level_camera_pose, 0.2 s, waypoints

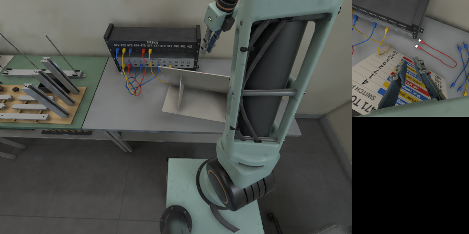R 135 402 566, -12 98 18, 83 0 56, 23. Base. Camera 1405, 0 87 49, 100 0 0
R534601391488598518583500556023 B500500500

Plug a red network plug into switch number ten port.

R534600391489598518583499556023 B500490493
